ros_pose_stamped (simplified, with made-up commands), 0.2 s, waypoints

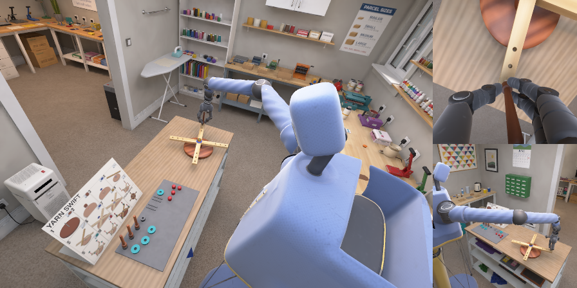R 933 -642 136, 5 6 -100, 71 70 8, 7, tips 0 -15 175, 15 14 176, -15 14 177. Base. Camera 89 475 1093, 40 -65 -65, -78 -61 13
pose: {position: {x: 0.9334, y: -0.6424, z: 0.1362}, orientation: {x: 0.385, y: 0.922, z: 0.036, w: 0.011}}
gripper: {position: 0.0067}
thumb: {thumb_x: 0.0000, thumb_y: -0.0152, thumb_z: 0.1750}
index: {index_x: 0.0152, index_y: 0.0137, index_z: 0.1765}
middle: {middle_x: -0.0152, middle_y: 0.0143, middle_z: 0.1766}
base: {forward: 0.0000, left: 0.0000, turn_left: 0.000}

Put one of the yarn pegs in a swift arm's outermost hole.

pose: {position: {x: 0.9400, y: -0.6495, z: 0.1423}, orientation: {x: 0.385, y: 0.922, z: 0.035, w: 0.011}}
gripper: {position: 0.0010}
thumb: {thumb_x: 0.0000, thumb_y: 0.0084, thumb_z: 0.1636}
index: {index_x: 0.0152, index_y: -0.0066, index_z: 0.1674}
middle: {middle_x: -0.0152, middle_y: -0.0078, middle_z: 0.1667}
base: {forward: -0.0003, left: 0.0007, turn_left: 0.000}
